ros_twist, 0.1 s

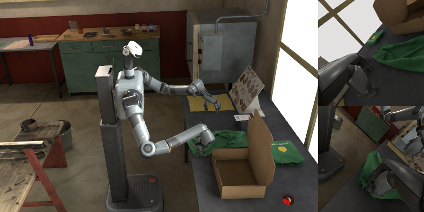R 484 -258 18, 1 3 -100, -9 100 2, 0, tips 16 36 124, 24 51 125, 6 52 125, -13 48 121. L 611 68 133, 8 -4 -100, -89 46 -9, 52, tips 17 -12 124, 27 -81 125, 6 -81 125, -16 -81 121. Base. Camera 246 -1768 1210, -1 88 -48, 100 -2 -4

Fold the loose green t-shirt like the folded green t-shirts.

right_twist: {linear: {x: -0.001, y: 0.011, z: 0.033}, angular: {x: -0.07, y: -0.01, z: 0.00}}
right_gripper: {position: 0.000}
right_thumb: {thumb_x: 0.000, thumb_y: 0.000, thumb_z: 0.000}
right_index: {index_x: 0.000, index_y: 0.000, index_z: 0.000}
right_middle: {middle_x: 0.000, middle_y: 0.000, middle_z: 0.000}
right_ring: {ring_x: 0.000, ring_y: 0.000, ring_z: 0.000}
left_twist: {linear: {x: 0.000, y: 0.000, z: 0.000}, angular: {x: 0.00, y: 0.00, z: 0.00}}
left_gripper: {position: 0.052}
left_thumb: {thumb_x: 0.000, thumb_y: 0.000, thumb_z: 0.000}
left_index: {index_x: 0.000, index_y: 0.000, index_z: 0.000}
left_middle: {middle_x: 0.000, middle_y: 0.000, middle_z: 0.000}
left_ring: {ring_x: 0.000, ring_y: 0.000, ring_z: 0.000}
cmd_vel: {linear: {x: 0.000, y: 0.000}, angular: {z: 0.00}}
